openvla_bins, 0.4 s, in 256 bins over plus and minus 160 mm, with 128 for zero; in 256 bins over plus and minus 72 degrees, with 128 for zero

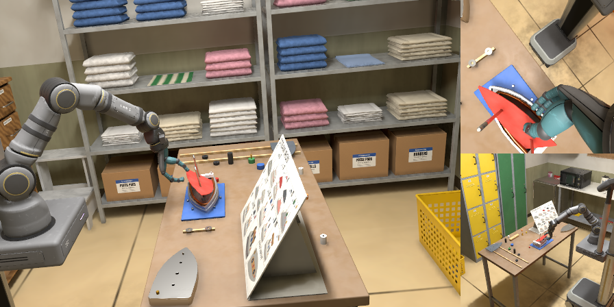R -160 71 1567, 87 43 23, -48 85 21, 26, tips 13 20 104, 18 58 105, 3 58 105. Base. Camera 728, -9 -93 -36

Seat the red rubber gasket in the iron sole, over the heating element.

134 132 130 128 128 128 82 128 128 128 128 128 128 128 128 128 128 128 128
